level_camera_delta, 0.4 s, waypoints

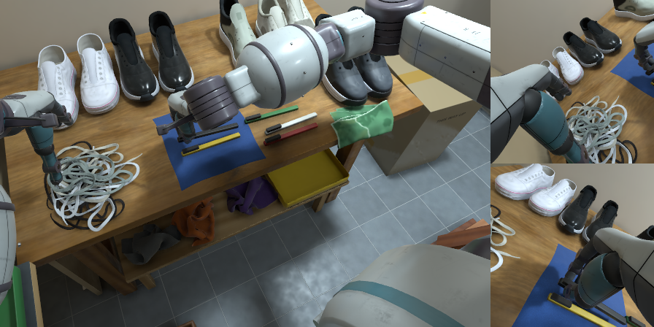R -144 670 543, -8 100 2, -42 -5 90, 6, tips 22 44 153, 30 71 154, 6 70 154. L -361 531 397, -1 100 -1, 20 -1 -98, 119, tips 22 14 152, 30 -130 154, 6 -130 154. Base. Camera 1495, 1 83 56, 100 -1 0

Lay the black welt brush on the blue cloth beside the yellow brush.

R500511499500499500494t501514496i500492497m500494497 L500500500 B500500500
